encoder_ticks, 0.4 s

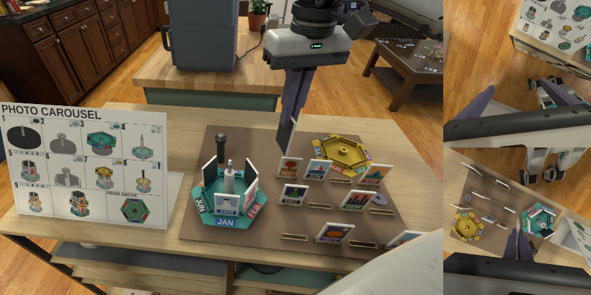R joints 106 64 -84 107 -77 107 61, 411 -320 1080, -1 0 -100, 27 96 0, 5. L joints -15 132 29 96 131 -93 23, 403 362 1175, 0 0 -100, 0 -100 0, 128. Torso joints 377. Base. Head -26 44. Camera 144 -36 1350, 65 -32 -69, -44 -90 0
3253,2771,1093,3263,1177,3270,2744,5,1879,3548,2376,3135,3537,985,2311,128,377,0,0,2048,1752,2548

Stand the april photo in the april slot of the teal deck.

3278,2672,1072,3176,1184,3265,2276,0,1878,3548,2376,3134,3537,984,2310,128,376,0,0,2048,1752,2548
